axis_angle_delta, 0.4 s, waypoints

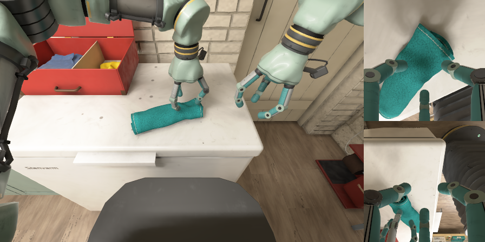R 408 -187 125, 0 21 -98, -87 49 11, 50, tips 0 -33 147, 29 17 147, -29 17 147. L 491 -12 69, 0 0 -100, -8 -100 0, 63, tips 0 39 147, 34 -20 147, -34 -20 147. Base. Head 0 48. Camera 104 -2 401, 67 0 -75, 0 -100 0

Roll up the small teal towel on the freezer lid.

right position: 0.0 0.0 0.0; gripper: 5.1; thumb: 0.0 0.0 0.0; index: 0.0 0.0 0.0; middle: 0.0 0.0 0.0
left position: -0.2 1.2 1.7; rotation: -0.01 0.01 1.00 29.8; gripper: 6.1; thumb: 0.0 -0.2 0.0; index: -0.1 0.1 0.0; middle: 0.1 0.1 0.0
